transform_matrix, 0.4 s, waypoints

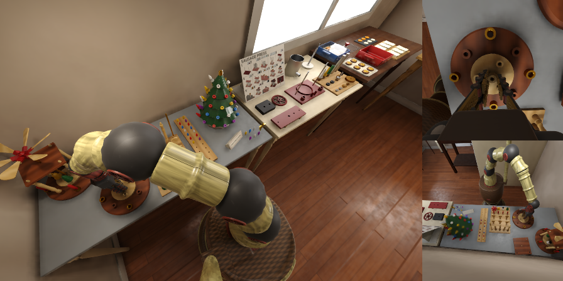R 427 503 803, 0 1 -100, 98 18 0, 19. Base. Camera 40 171 1589, 50 -21 -84, -38 -92 1
matrix: -0.175 0.985 0.004 0.427 0.985 0.175 0.007 0.503 0.006 0.005 -1.000 0.803; gripper: 0.019
base: 0.000 0.000 0.000

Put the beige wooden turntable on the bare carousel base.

matrix: -0.175 0.985 0.003 0.426 0.985 0.175 0.006 0.503 0.005 0.004 -1.000 0.803; gripper: 0.034
